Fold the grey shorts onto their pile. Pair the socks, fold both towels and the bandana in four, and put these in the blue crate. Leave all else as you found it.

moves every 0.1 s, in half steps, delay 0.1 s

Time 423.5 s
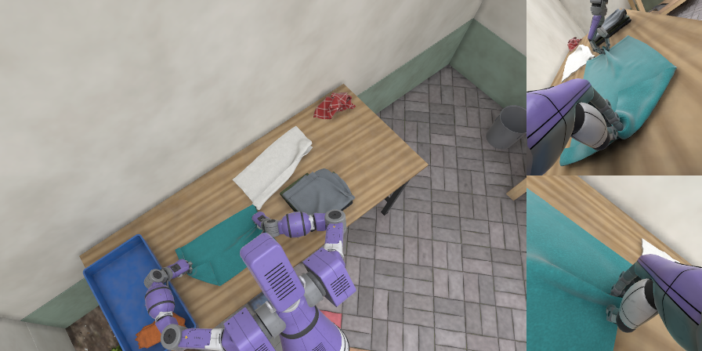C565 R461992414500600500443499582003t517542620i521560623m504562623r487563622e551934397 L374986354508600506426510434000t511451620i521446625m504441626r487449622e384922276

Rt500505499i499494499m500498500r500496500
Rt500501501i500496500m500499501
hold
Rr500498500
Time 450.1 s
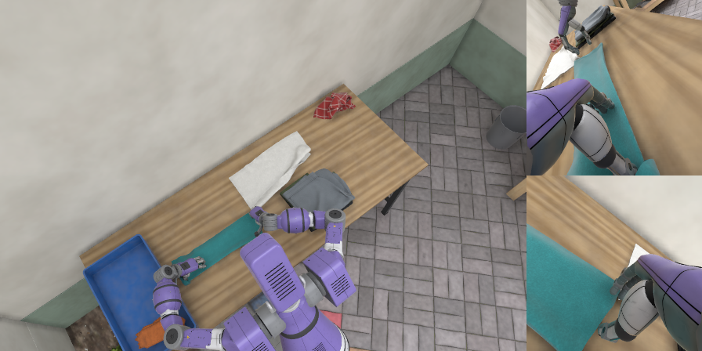C565 R459983416500600500440500580047t515516624i521578626m504578626r487578622e550933397 L382989355501600501420502440092t518505624i521399626m504397626r487396622e385926276

R496500445 L498500499499500502500
R495500449 L500500500
R496506462 L500498500
R496512475e491506498 L500498500t500500501
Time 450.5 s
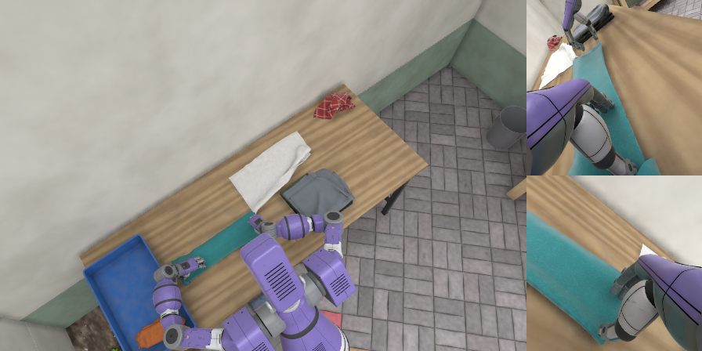C565 R458983405500600499441501580047t515516624i521578626m504578626r487578622e548936396 L382989355500600500420500440091t518505623i521399626m504397626r487396622e385925276

R499524484
R500532490
R499530494 Lt500501500
R500524497 Lt500501499
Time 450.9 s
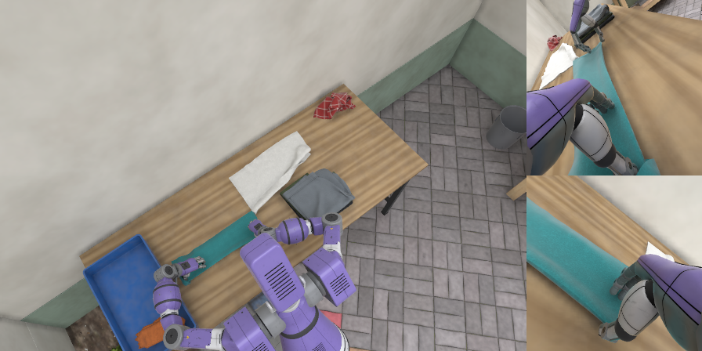C565 R458988401500600499441501580047t515516624i521578626m504578626r487578622e547938395 L382989355500600500420500440091t518504624i521399626m504397626r487396622e385925276

R500514500 L500500500
hold
R500502500
Rm501501500 Lt498502501
Rt500501500i500499500m501499500r500499500 Lt498504501
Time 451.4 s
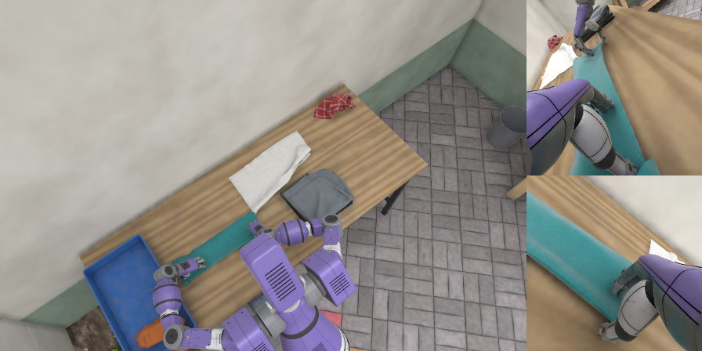C565 R458991401500600500441500580047t515516624i521578626m504577626r487578622e547940394 L382988355500600500420500440092t518505623i521399626m504397626r487396622e385925276

Rt500502500i500498500r500495500 Lt497504500
R499502502t500508499i500495499m500497499r500493500 Lt498503499
Rt500505500i500496500m500496500r500496500 Lt499502499
R499502502t501511498i500492499m500496499r500496500 Lt499502499
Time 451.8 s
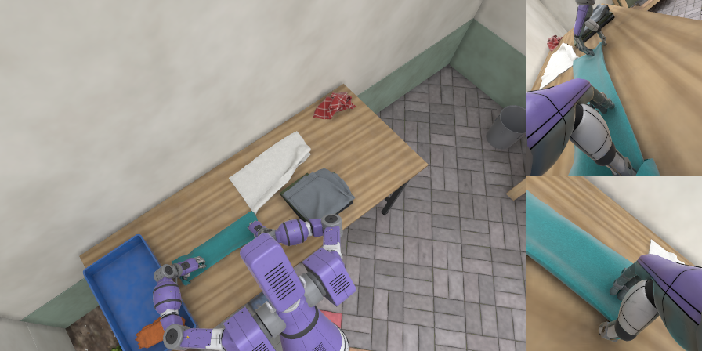C565 R457991401500600500441500580043t515518624i521576626m504576625r487574622e547940394 L382988355500600500420500440096t515509624i521399626m504397626r487396622e385925276

R499502502t500500501i500498500m500499500 Lt500501500
R499502502t500502500i500497500m500499500r500497500
R499502502t501516496i499490498m500495499r500496500
R498502503t503533488i499481495m500490498
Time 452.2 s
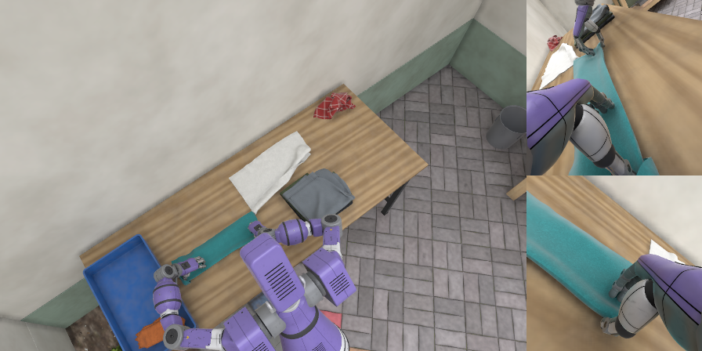C565 R457991401500600499440501580034t515523624i521571625m504573624r487571622e547940394 L382989355500600500420500440096t515510623i521399626m504397626r487396622e385925276

Rt504536485i499478493m500488497r500496500 Lt500499500
R499500502i500483494m500489497r500496500
R499500502t502519491i500484494m500492498r500495500
R498500503t502520490i499483494m500493498r500495500
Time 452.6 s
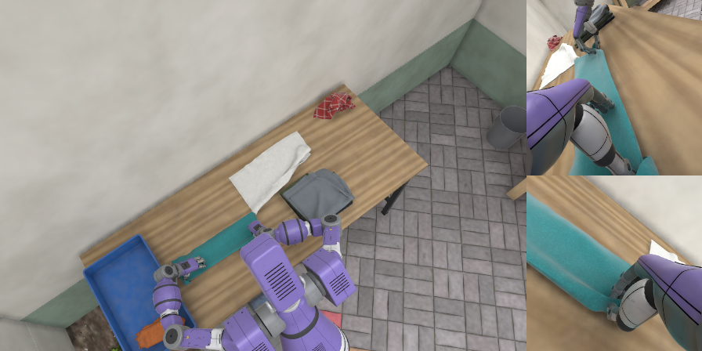C565 R457991402500600499440501580001t517545619i521561623m504562622r487566622e547940394 L382989355500600500420500440096t515509624i521399626m504397626r487396622e385925276

Ri499482494m500493499r500495500
R499500502t502521489i499480493m500492498r500496500
R499500502t502523488m501491498r500496500
R498502503t502524487i498479492m501491497r500496500
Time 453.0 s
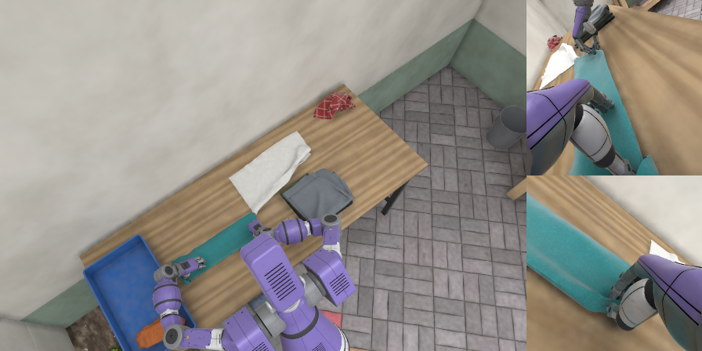C565 R456991402500600499441501580000t518545620i522560624m504560623r487560622e546939394 L382989355500600500420500440096t515509624i521399626m504397626r487396622e385925276

Ri497479491m501491496
Rt502526486i497478491m500490496r500497499
R499502502
Rm500490496
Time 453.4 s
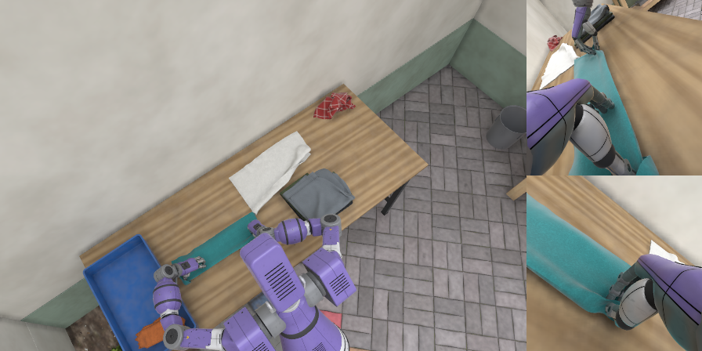C565 R456991403500600499440501580000t519544620i524559625m505559624r487556622e546939394 L382988355500600500420500440096t515509624i521399626m504397626r487396622e385925276

Rt499528484m500490496r500498500
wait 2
Rm501491496r500499500
Rt498529484i490480491r500499500
R502498501
R505494504i490479491r500499500
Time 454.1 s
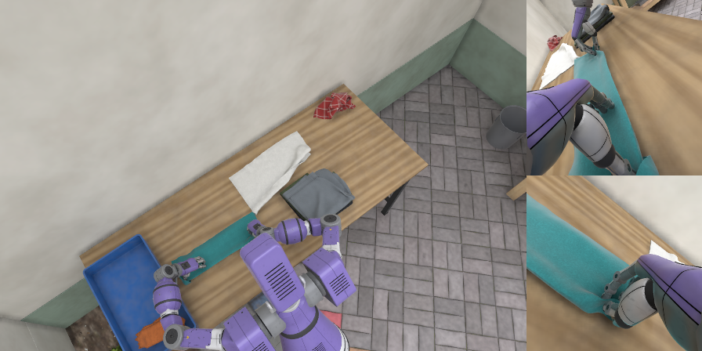C565 R456991403500600499440501580000t522544621i530558625m504556624r487554622e546939394 L382989355500600500420500440096t515509624i521399626m504397626r487396622e385925276

R507492508i491477490m501491496r500499500
R508490509503500500500
R510492510t501529483i495475489m501490496r500499500
R510494510t501529483r500499500 L500500500497500500500
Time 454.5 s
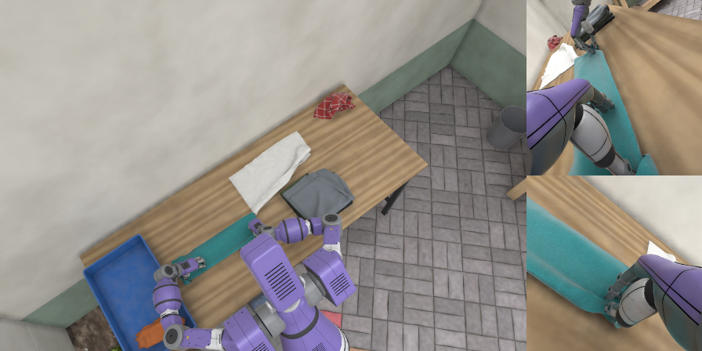C565 R457989404500600500440500580000t519545621i525559626m504556624r487553621e547938394 L382989355500600500420500440096t515509624i521399626m504397626r487396622e385925276

R512496511
R513498512t502530483i496474488r500499500 L501498498
R513500512
R513500512t502530482r500499500 L502498497
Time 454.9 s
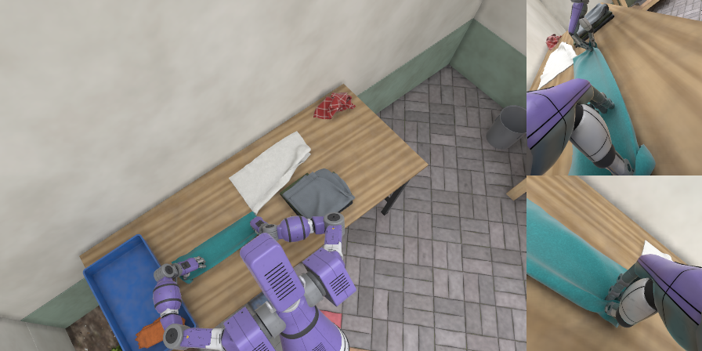C565 R460988406501600500440500580000t518545622i523559626m504555624r487552622e550937395 L383988355500600499420499440096t515509624i521399626m504397626r487396622e385925276

R512500514m501490496 L502498497
R513500512t503530482 L501498498
R513500512 L501498498t500501500
R513500512r500499500 L501496498
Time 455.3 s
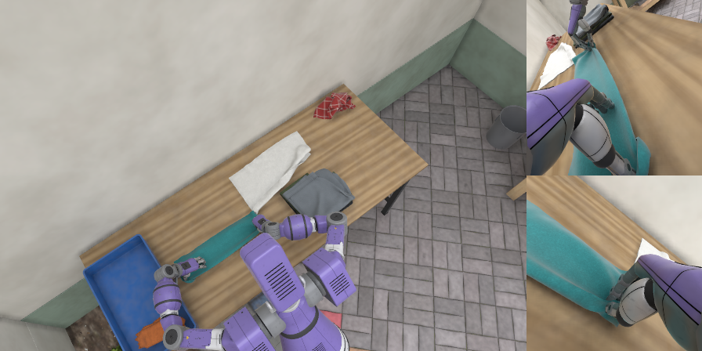C565 R462988409500600500440500580000t518545622i521559626m504555624r487551622e553936395 L383988354500600499420500440095t515508624i521399626m504397626r487396622e385925276

R515500514 L500496497
R515500514e515486504 L500498497t501502499
R513500512 L502498497t500501500
R513500512 L504498498
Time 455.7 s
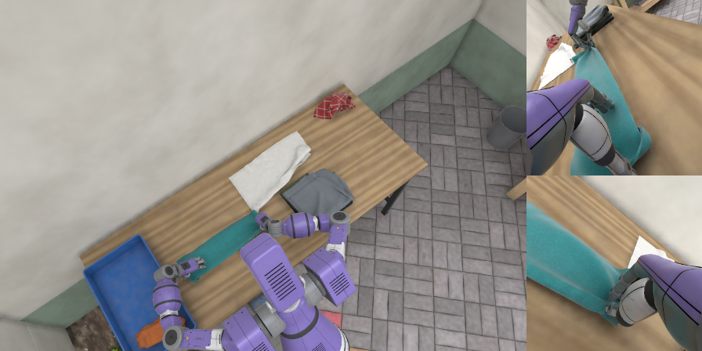C565 R465988411500600500440500580000t518545622i521559626m504555624r487550622e556934395 L383987354500600499420499440096t515509624i521399626m504397626r487396622e385925275

R513500510 L503498500
R511500508 L500496500
R508500506 L500496500t500499500
R506500505 L501498498
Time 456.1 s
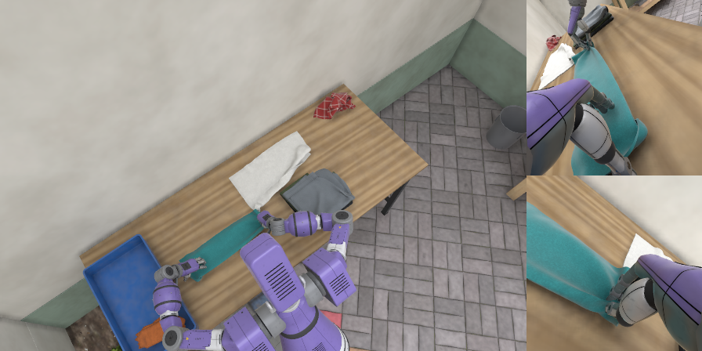C565 R468988414500600500440500580000t518545622i521559626m504555624r487550622e559932395 L383987353500600499420499440096t515510624i521399626m504397626r487396622e385924274

R505500504
hold
hold
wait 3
R501500498 L500500500502498501500
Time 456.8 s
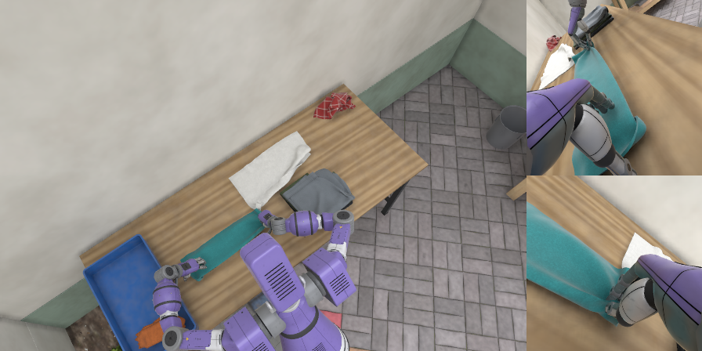C565 R469988414500600500440500580000t518545622i521559626m504555624r487550622e559931395 L384986353500600499420500440096t515509624i521399626m504397626r487396622e385924274

R502500497500498500500t501522489i499479491m500493497r500502500 L500498500
Rt498505498i499490496m500499499r500506500 L500496500500498500500t500498501i500500499m500502500r500502500
R502500497t497489502i499502499m500506501r500511500 L500492500
R502500497499500502500t495490502i497499499m500503501r500507500 L500490500500498500500
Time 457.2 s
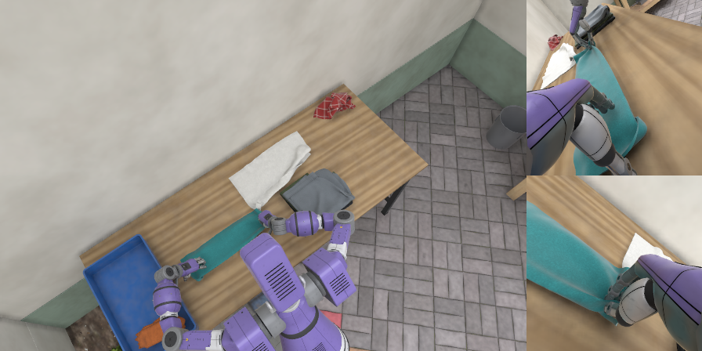C565 R469988414500600500440500580000t519544622i523559626m504555624r487554622e560931395 L384986353500600500421500439095t515509624i521400626m504398626r487397622e385924273

R502500497t495484502i498504499m500509501r500509500 L500488500
R502498497t497491502i499502500m500504501r500503500 L500488500501498498500
Rt500492500i500508500m500508500r500507500 L500488500501498498500
R501498498t501495500i500507500m500506500r500506500 L500486500502496501500t500499500m500502500r500502500
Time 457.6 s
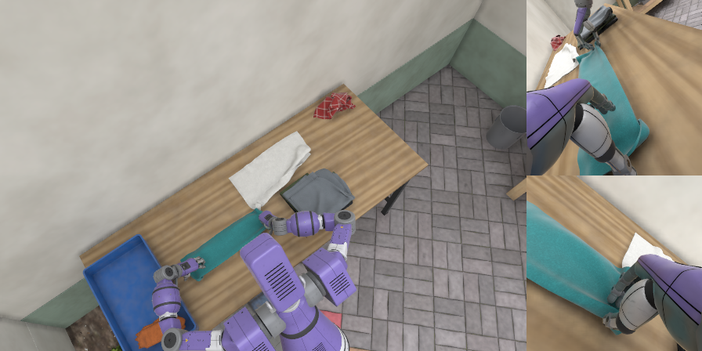C565 R470988413500600500440500580018t514529625i520562625m504563626r487563622e561931395 L384983353500600500422500438091t515507624i521403627m504399626r487398622e384923273

R501496498 L500482500502488501500t500497500i500498499m500503500r500504500
R500492500502500501500t500499500i500501500m500501500r500502500 L499480502504478501500i500498499r500503500
R500482500503500502500t500496500i500504500m500503500r500504500 L499476504506472502500
R500472500503500502500m500503500 L497470508506468502500t500497500i500499498m500504500r500503500
